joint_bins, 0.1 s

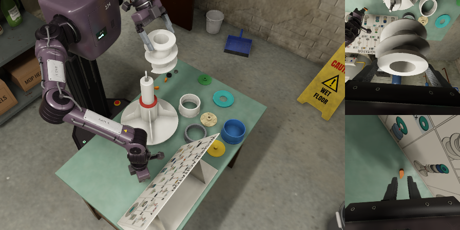R joints 89 49 -120 74 -59 7 -114, 523 -370 756, 0 0 -100, 78 -62 0, 22. L joints 154 10 -100 104 -73 26 -1, 440 -52 1236, 56 -9 -82, 15 99 0, 106. Torso joints 698. Base. Camera 856 -755 1915, -26 52 -82, 88 48 2

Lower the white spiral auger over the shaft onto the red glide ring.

128 128 128 128 128 128 128 51 130 123 134 129 126 130 135 211 128 128 128 128
